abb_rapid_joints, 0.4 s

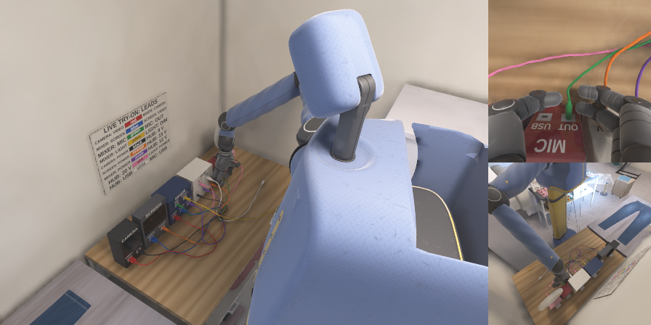R joints 61 80 -101 85 -47 -3 21, 533 -802 35, 6 -3 -100, 29 96 -1, 23, tips 0 -24 159, 15 22 160, -15 21 160. Torso joints 914. Base. Camera 96 514 1234, 19 -76 -61, -96 -28 4
MoveAbsJ [61.0,80.5,-100.6,84.6,-47.1,-3.5,20.9], vmax, fine, tool0;
g_MoveTo 23.1;
Set_thumb [0.0,-24.1,159.0];
Set_index [15.2,22.1,159.7];
Set_middle [-15.2,20.9,159.7];
Set_torso [914.1];
Set_base [0.0,0.0,0.0];

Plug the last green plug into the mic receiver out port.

MoveAbsJ [59.2,84.6,-99.1,91.1,-48.2,-6.0,37.0], vmax, fine, tool0;
g_MoveTo 25.1;
Set_thumb [0.0,-24.2,158.6];
Set_index [15.2,23.8,160.5];
Set_middle [-15.2,23.1,160.2];
